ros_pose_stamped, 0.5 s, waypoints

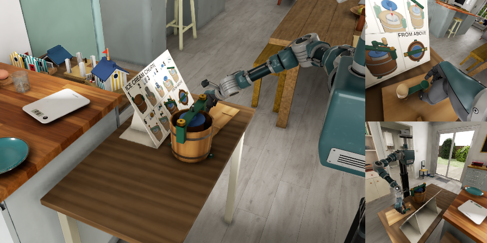R 597 -454 36, 28 20 -94, 58 -81 0, 23, tips 15 21 124, 15 73 125, 7 43 74, -10 40 66, -21 39 60. Base. Camera 136 805 890, 34 -75 -56, -91 -42 2
pose: {position: {x: 0.5967, y: -0.4541, z: 0.0357}, orientation: {x: -0.938, y: -0.300, z: -0.166, w: 0.052}}
gripper: {position: 0.0226}
thumb: {thumb_x: 0.0149, thumb_y: 0.0206, thumb_z: 0.1241}
index: {index_x: 0.0147, index_y: 0.0730, index_z: 0.1254}
middle: {middle_x: 0.0066, middle_y: 0.0435, middle_z: 0.0742}
ring: {ring_x: -0.0097, ring_y: 0.0401, ring_z: 0.0657}
little: {little_x: -0.0211, little_y: 0.0392, little_z: 0.0599}
base: {forward: 0.0000, left: 0.0000, turn_left: 0.000}

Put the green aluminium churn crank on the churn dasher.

pose: {position: {x: 0.5964, y: -0.4544, z: 0.0317}, orientation: {x: -0.940, y: -0.294, z: -0.168, w: 0.055}}
gripper: {position: 0.0182}
thumb: {thumb_x: 0.0148, thumb_y: 0.0246, thumb_z: 0.1242}
index: {index_x: 0.0147, index_y: 0.0680, index_z: 0.1254}
little: {little_x: -0.0209, little_y: 0.0392, little_z: 0.0601}
base: {forward: -0.0002, left: 0.0003, turn_left: 0.000}
